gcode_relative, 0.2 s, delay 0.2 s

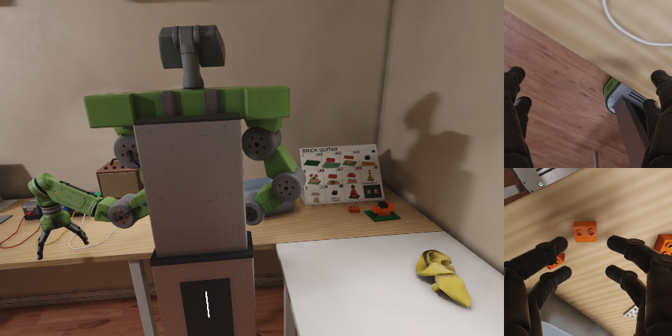R 239 90 68, 13 -4 -99, 35 94 1, 40, tips 19 -28 147, 18 28 147, -18 28 147, -18 -27 147. L 154 568 64, 0 0 -100, 51 -86 0, 126, tips 18 74 147, 18 -74 147, -18 -74 147, -18 74 147. Base. Camera -812 -100 673, 94 -6 -33, -8 -100 -4

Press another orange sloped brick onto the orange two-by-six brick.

T1 G91 G1 X-0.2 Y0.0 Z-0.4 A0.0 B0.0 C0.0 S40.4
